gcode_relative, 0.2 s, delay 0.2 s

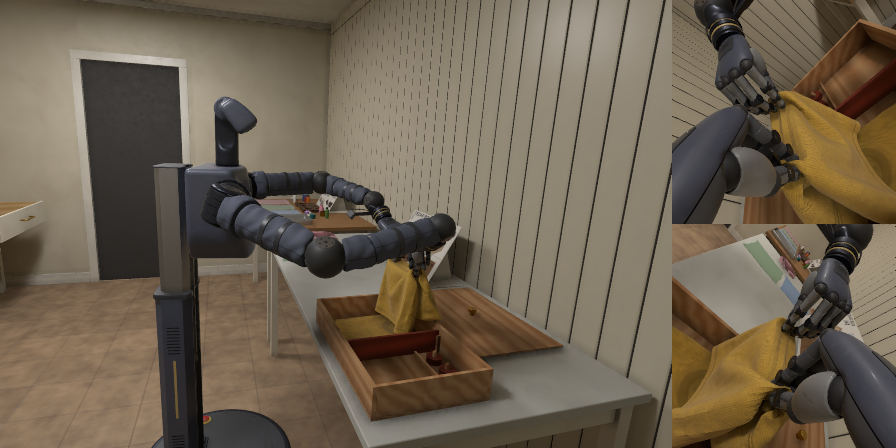R 612 -210 237, 15 27 -95, -16 96 25, 0, tips 15 39 125, 21 53 126, 3 49 126, -13 47 122, -27 49 109. L 590 -79 236, 23 -21 -95, -16 95 -25, 0, tips 16 -40 125, 22 -54 127, 3 -49 126, -13 -47 122, -28 -49 109. Base. Camera 211 -1288 605, 14 97 -21, 99 -14 4

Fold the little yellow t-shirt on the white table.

T1 G91 G1 X-10.7 Y-1.7 Z-4.8 A-0.5 B-0.9 C-0.5 S0.0
T2 G91 G1 X-10.8 Y-1.5 Z-4.0 A0.4 B-0.8 C0.5 S0.0
